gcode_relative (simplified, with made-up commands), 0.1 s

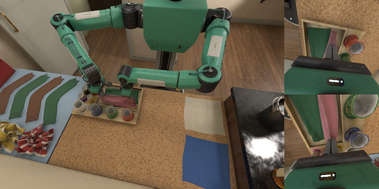R 472 -381 94, 1 -1 -100, 100 -1 1, 2. L 470 -194 108, 1 0 -100, 100 1 1, 2. Base. Camera 872 -23 817, -51 -12 -85, -18 98 -3

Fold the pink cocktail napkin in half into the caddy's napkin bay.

T1 G91 G1 X-6.6 Y-0.1 Z-3.3 A-0.1 B-1.1 C0.2 S5.0
T2 G91 G1 X-7.8 Y0.2 Z-3.5 A0.0 B-0.9 C0.3 S0.7
